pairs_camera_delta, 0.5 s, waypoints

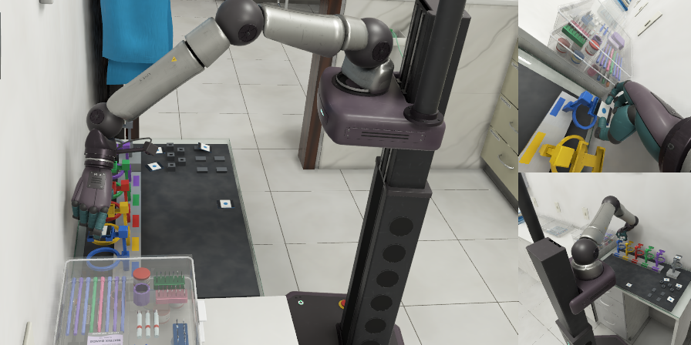R -338 127 1385, -17 86 48, 6 49 -87, 17, tips 17 26 107, 17 70 108, 7 44 65, -10 43 57, -22 41 52. Base. Camera 1812, 9 -84 -54

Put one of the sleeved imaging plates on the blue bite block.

position x=+0 y=+13 z=+7 rotation rx=+1.6 ry=+0.1 rz=+0.2 grip=-15 thumb thumb_x=+0 thumb_y=+4 thumb_z=-1 index index_x=+1 index_y=-4 index_z=-1 middle middle_x=+0 middle_y=+0 middle_z=+0 ring ring_x=+0 ring_y=+1 ring_z=-1 little little_x=+0 little_y=+0 little_z=+0 | base forward=+0 left=+0 turn_left=+0.0
